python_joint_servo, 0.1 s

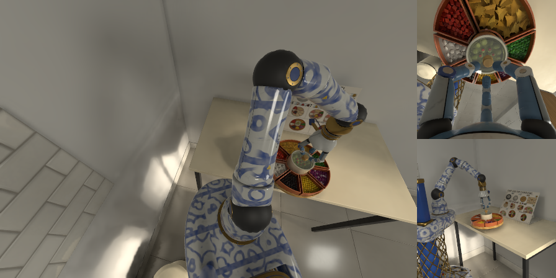R joints 15 36 -68 115 42 55 22, 210 -385 182, 1 -5 -100, -60 -80 4, 27, tips 0 -22 146, 18 11 146, -18 11 146. Torso joints 582. Base. Camera 9 131 775, 55 -16 -82, -27 -96 0
arm.servo_j([0.262, 0.637, -1.195, 2.008, 0.737, 0.955, 0.391])
arm.gripper.move(0.027)
arm.move_thumb(0.000, -0.022, 0.146)
arm.move_index(0.018, 0.011, 0.146)
arm.move_middle(-0.018, 0.011, 0.146)
torso.move(0.582)
base.move(0.000, 0.000, 0.000)

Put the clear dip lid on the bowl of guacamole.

arm.servo_j([0.094, 0.536, -1.368, 2.035, 0.610, 1.028, 0.474])
arm.gripper.move(0.055)
arm.move_thumb(0.000, -0.039, 0.147)
arm.move_index(0.033, 0.020, 0.147)
arm.move_middle(-0.033, 0.019, 0.147)
